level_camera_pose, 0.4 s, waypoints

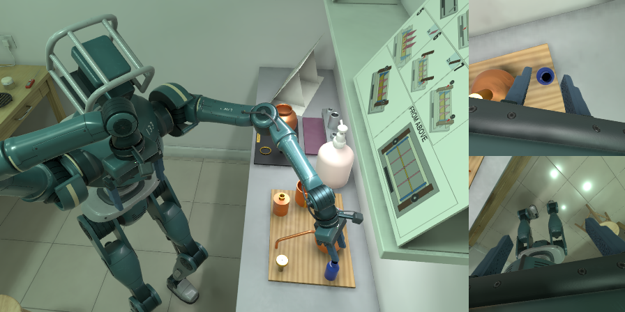R -225 630 567, 0 100 0, -66 0 -75, 110. L 305 966 615, 35 91 -23, -55 0 -83, 45. Base. Camera 1117, -1 68 73, 100 1 0
R444657392500600500434500425110 L576742404535591477445500417045 B500500500

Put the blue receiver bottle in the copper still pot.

L576747402535591476443500418064
